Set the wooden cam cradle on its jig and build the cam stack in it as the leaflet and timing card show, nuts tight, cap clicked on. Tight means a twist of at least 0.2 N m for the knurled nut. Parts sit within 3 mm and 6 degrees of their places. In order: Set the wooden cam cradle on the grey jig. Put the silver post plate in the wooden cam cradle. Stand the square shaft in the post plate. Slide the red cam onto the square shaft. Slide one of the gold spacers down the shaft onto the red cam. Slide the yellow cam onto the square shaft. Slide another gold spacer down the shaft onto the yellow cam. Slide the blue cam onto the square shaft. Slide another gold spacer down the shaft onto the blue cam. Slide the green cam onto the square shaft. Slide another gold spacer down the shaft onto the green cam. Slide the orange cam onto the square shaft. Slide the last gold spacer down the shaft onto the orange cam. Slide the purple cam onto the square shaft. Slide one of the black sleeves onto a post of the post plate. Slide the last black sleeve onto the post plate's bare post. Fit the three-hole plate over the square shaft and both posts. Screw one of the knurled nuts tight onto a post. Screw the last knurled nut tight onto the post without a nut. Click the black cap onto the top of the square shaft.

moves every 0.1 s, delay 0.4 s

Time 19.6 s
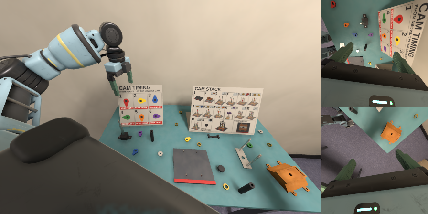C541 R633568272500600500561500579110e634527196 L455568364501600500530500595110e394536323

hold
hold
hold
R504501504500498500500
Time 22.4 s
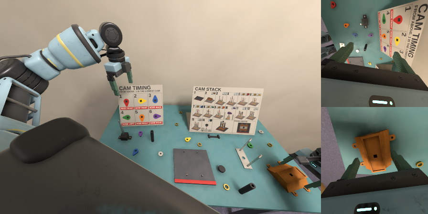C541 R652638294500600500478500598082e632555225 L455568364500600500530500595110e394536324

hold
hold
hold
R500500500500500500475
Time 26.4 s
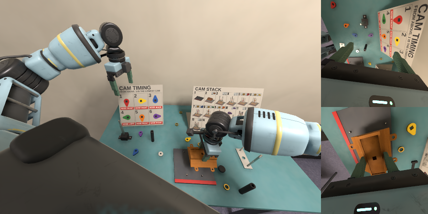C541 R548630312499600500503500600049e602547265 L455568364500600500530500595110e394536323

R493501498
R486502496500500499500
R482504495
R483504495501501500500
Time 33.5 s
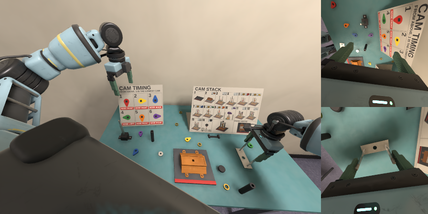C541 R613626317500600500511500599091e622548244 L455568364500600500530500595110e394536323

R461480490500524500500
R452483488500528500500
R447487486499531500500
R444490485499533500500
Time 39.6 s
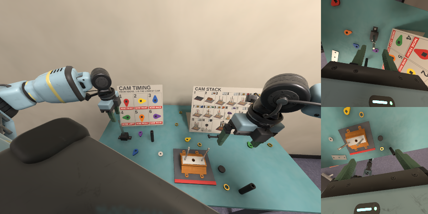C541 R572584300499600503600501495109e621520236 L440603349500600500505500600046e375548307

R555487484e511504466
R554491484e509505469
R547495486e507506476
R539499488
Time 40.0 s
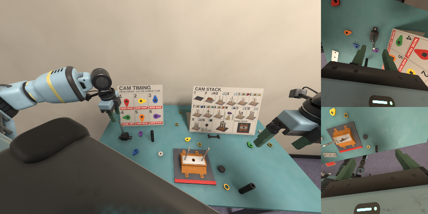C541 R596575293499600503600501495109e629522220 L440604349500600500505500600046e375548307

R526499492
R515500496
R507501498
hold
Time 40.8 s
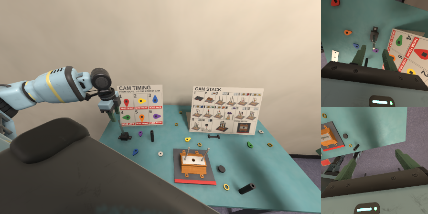C541 R625572284500600502600500494109e633525207 L440603349500600500505500600046e375548307

L504527500500500500495
L503526500
L502524500
R500500500 L501523500
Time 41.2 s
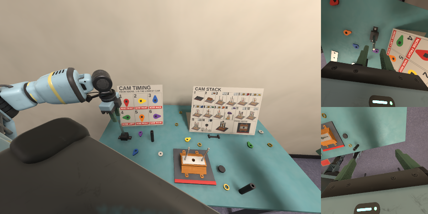C541 R624572284500600502600500494109e633525207 L440608349500600500505500600028e376548308

L500522500
L500517500
L501511500
L500505500
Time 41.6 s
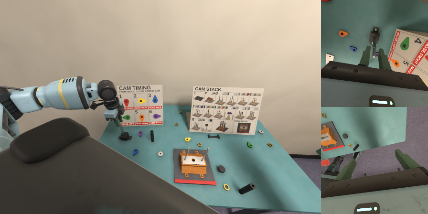C541 R624572284500600502600500494109e633525207 L442619349500600500505500600023e377550309

hold
hold
L500500500500500500477
hold
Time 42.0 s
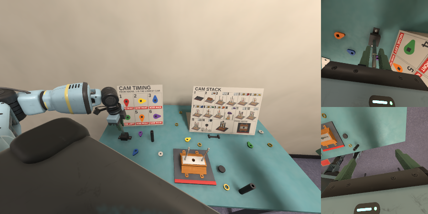C541 R624572284500600502600500494109e633525207 L442626349500600500505500600023e378551310

hold
hold
hold
hold
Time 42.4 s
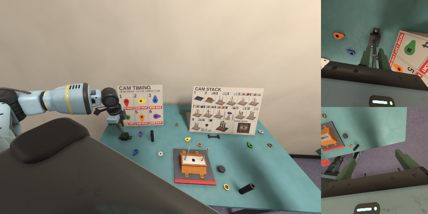C541 R624572284500600502600500494109e633525207 L442626349500600500505500600010e378551310

L500495500
L500489500
L500481500
L501476501500499500500e499492499
L507477505500497500500
L514480510500494500500
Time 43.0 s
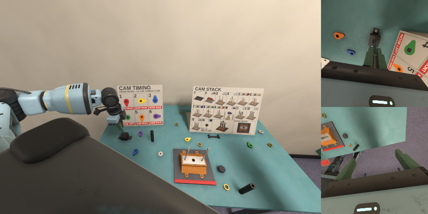C541 R624572284500600502600500494109e633525207 L442624349500600500505500600010e378551309

L524488515500489500500
L536493519500484500500
L548496516500481500500
L556496510500479500500
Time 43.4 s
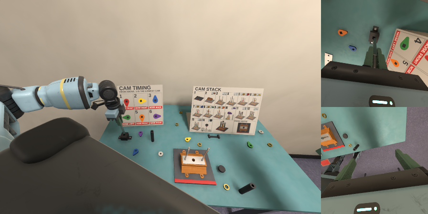C541 R625572285500600502600500494109e633525207 L444615351500600500502500600010e379549312

L559496501500478500500
L560497493500477500500e547497526
L558499486500477500500e546497522
L557499482500477499500e545499518
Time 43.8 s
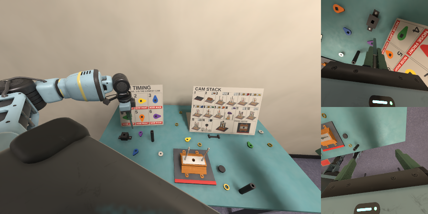C541 R625572285500600502600500494109e633525207 L461612357500600500477500597010e395548325

L555500476500477499500e545501514
L553498472500477500500e546500511
L551500468500477500500e546501508
L549502465500477500500e546502506
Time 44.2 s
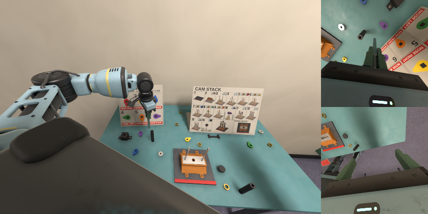C541 R625572285500600502600500494109e633525207 L487611354499600500445500583010e416548336

L546501462500477499500e545501503
L543502460500477499500e545502499
L541501457500477499500e545503496
L538501456500478500500e545503494
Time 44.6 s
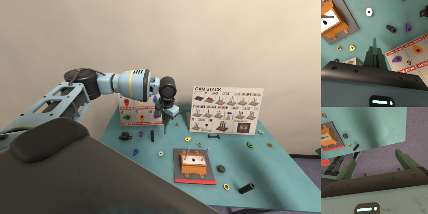C541 R625572285500600502600500494109e633525207 L511611341499600500419499559010e437548339

L531503460499480500500e539504493
L524502467499484499500e530503493
L516500477500489499500
L509501486500493500500
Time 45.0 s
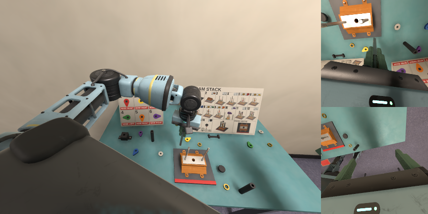C541 R625572285500600502600500494109e633525207 L530612323500600500404500528010e458549338

L504500494
hold
hold
L500501501
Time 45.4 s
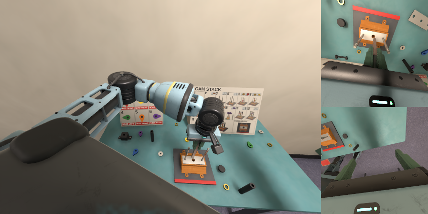C541 R625572285500600502600500494109e633525207 L539613310500600500400500507010e467550335

L500502501
L500505501501499500500
L500506501
L500506500
L500505500
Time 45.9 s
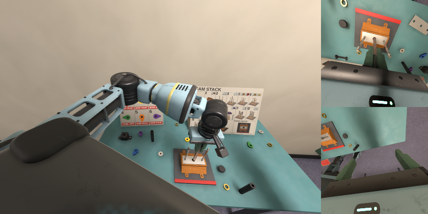C541 R625572285500600502600500494109e633525207 L540613309500600500400500505010e468551335

hold
hold
hold
L500500500
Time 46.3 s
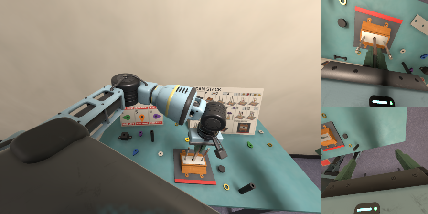C541 R625572285500600502600500494109e633525207 L540616309500600501400500504010e468552335

L500501500
L500502500
L500504500
L500505500
L500505500
L500504500
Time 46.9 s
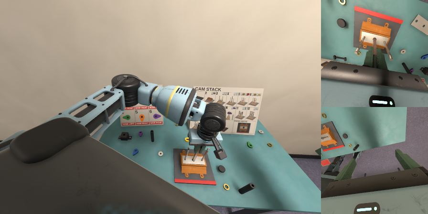C541 R625572285500600502600500494109e633525207 L540617309500600501400500504010e468552335

L500504500
L500505500
L500505500
L500505500
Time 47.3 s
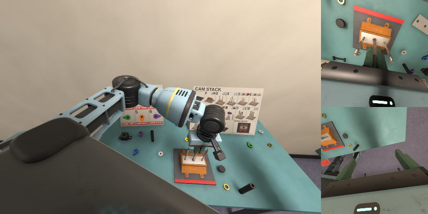C541 R625572285500600502600500494109e633525207 L540619309500600501400500504010e468554335

L500505500
L500505500
L500505500
L500503500
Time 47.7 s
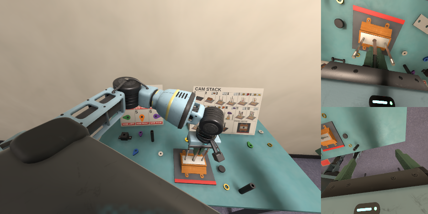C541 R625572285500600502600500494109e633525207 L540621309500600501400500504010e468555335

L500500500
hold
hold
hold
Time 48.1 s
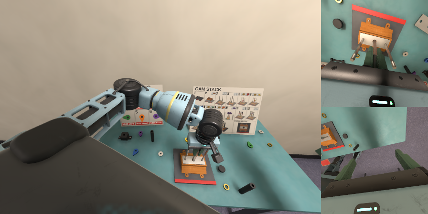C541 R625572285500600502600500494109e633525207 L540623309500600501400500504010e468556335

hold
hold
L500500500500500500515
L500499500500500500513
L500494500
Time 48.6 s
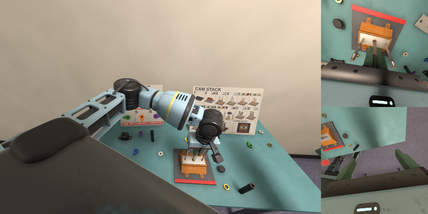C541 R625572285500600502600500494109e633525207 L540623309500600501400500504010e468556335

L500486500
L500476500
L499468500
L496467500
L491471499499499500505
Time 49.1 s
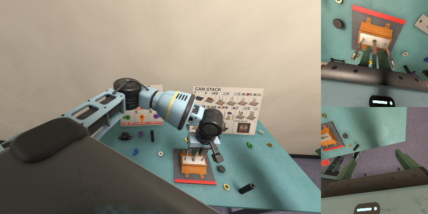C541 R625572285500600502600500494109e633525207 L540621309500600501400500504023e468554335

L479480498497497500500
L466488499495495500503e466494508
L454493498493493500500
L444495497491492500504
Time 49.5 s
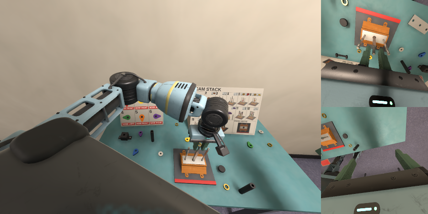C541 R625572285500600502600500494109e633525207 L539608309500600501400500504023e466548336

L439498497491491500500
L439499497491490499504
L439500496490491499500
L438501496490491499504e424503480
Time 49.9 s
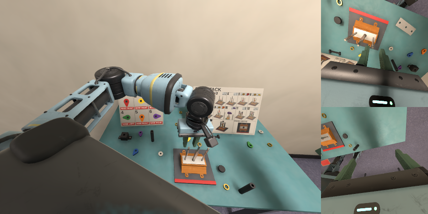C541 R625572285500600502600500494109e633525207 L522602308501600492400501495032e445547339

L438503496491491499500e424501471
L440505496491491499504
L442507497491491498500
L446508498492492498500
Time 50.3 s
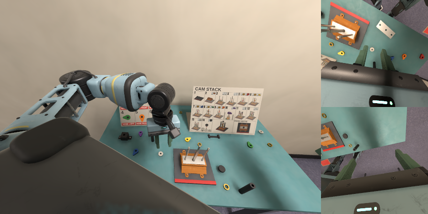C541 R625572285500600502600500494109e633525207 L495601307505598478402501481040e413550334

L453509498493493498500
L460509497494494498504
L464509498494494498500
L465510499495494498503
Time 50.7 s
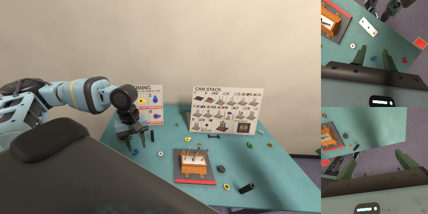C541 R625572285500600502600500494109e633525207 L469604305512594467405501467044e383550315

L461514499494494498500
L457519498493493498504
L455526499493492497500e484494461
L454533499493491496504
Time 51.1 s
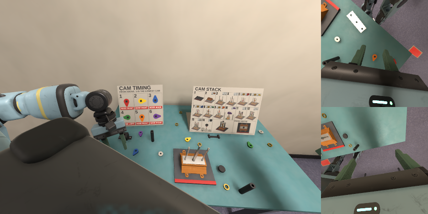C541 R625572285500600502600500494109e633525207 L451608304519590460409501458051e368548296

L460541499493491495500
L468546499493491495503
L479545500494492496500
L489540501495494496500
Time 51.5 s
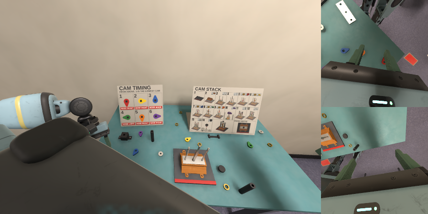C541 R625572285500600502600500494109e633525207 L432617304529584454415500448059e361545280

L495529500497496497500
L498517500498497499500
L500508500
hold
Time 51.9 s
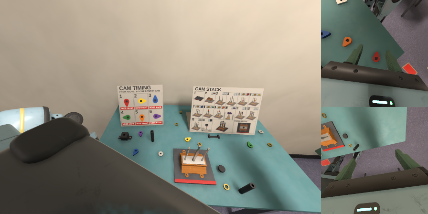C541 R625572285500600502600500494109e633525207 L420637303541576450422500437062e363546284

hold
hold
L495504499501500500482
L491509498501500500478
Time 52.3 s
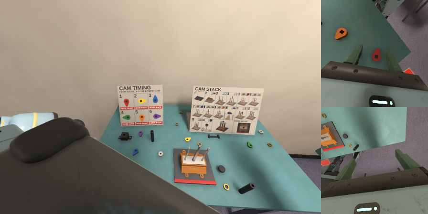C541 R625572285500600502600500494109e633525207 L419644303544574449424500435062e364548287

L491510499500500500500
L495509500
L498505500
hold
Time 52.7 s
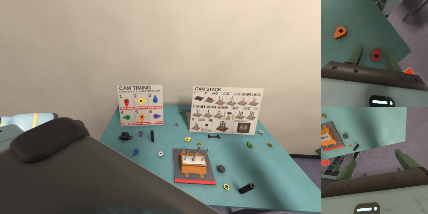C541 R625572285500600502600500494109e633525207 L417645303544575450424500435045e364548287

hold
L500500500500500500482
hold
hold
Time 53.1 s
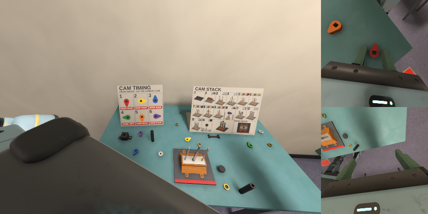C541 R625572285500600502600500494109e633525207 L415648303544574450424500435040e364548288

hold
hold
L500500500500500500495
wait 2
L501494500
L503488499
L508483499500502500500e496498490
L516478499500504500500
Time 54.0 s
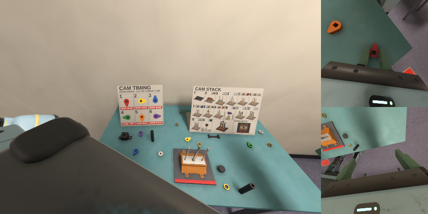C541 R625572285500600502600500494109e633525207 L415648303544574450424500435026e364548288

L527474500500505500500
L536473499499507500500
L542472499499508500500
L544473499500508500500
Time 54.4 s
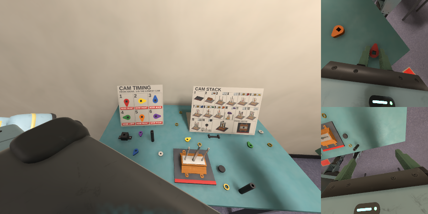C541 R625572285500600502600500494109e633525207 L418642303543575449423500436026e363547285

L540477500500507500500
L533482500500506500500
L529486500500505499500
L527487499500505499500
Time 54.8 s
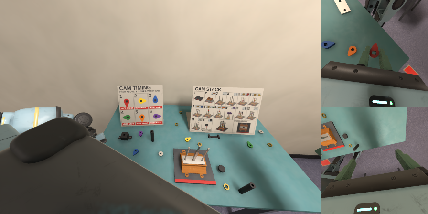C541 R625572285500600502600500494109e633525207 L435630302537575444417500445026e366549291

L528487499500505500500
L531487500500505500500
L538485500500506500500
L545482500499508500500e533503539
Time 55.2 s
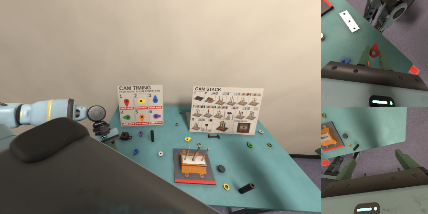C541 R625572285500600502600500494109e633525207 L449622302532575441412500452026e371551301

L550481500499509499500e543501543
L554482501500509499500
L556483499500509500500
L556483499500509500500
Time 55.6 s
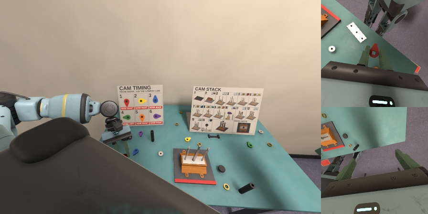C541 R625572285500600502600500494109e633525207 L465616302526575439408500461026e383553315

L557485500500509499500
L557487500500509499500
L558488500500509500500e568495516
L558490500500509500500e568494509
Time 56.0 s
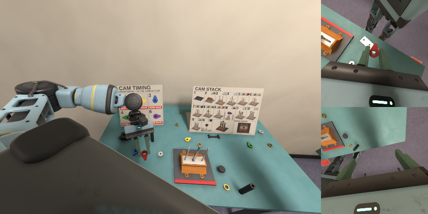C541 R624572284500600502600500494109e633525207 L488608302517574435403500475026e407553332

L557493500500509499500
L556495500500508499500
L549497500501507500500
L540499500501506500500
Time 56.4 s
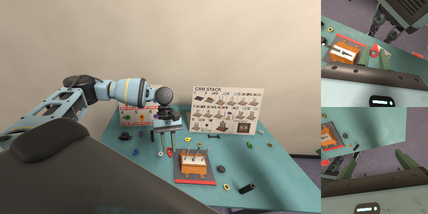C541 R625572285500600502600500494109e633525207 L514602302507574433401500489026e437552339

L527501500500504499500
L516501500500503499500
L507501501
hold
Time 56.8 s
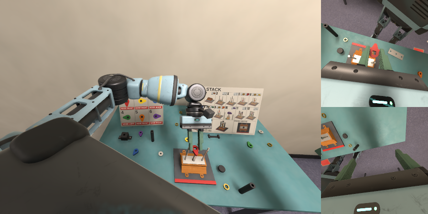C541 R625572285500600502600500494109e633525207 L537600302499574433400500501026e463553337

hold
hold
L496501506
L493502511
